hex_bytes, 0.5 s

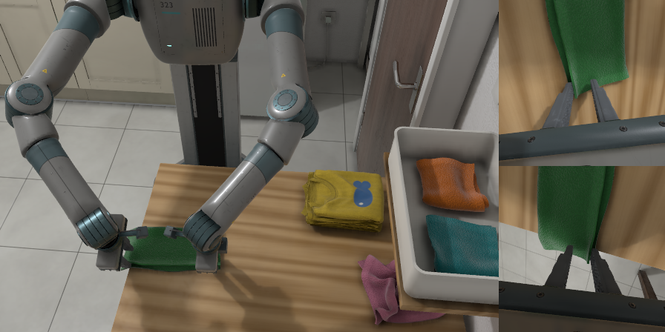R -335 1153 738, 2 95 32, -5 33 -94, 34. L -105 1155 730, 1 95 33, 5 -33 94, 34. Base. Camera 1184, -1 74 68, 100 1 0

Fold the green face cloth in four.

6AA7B96376D590D9EAB5A6DB83B5719937F1871B1C800800800
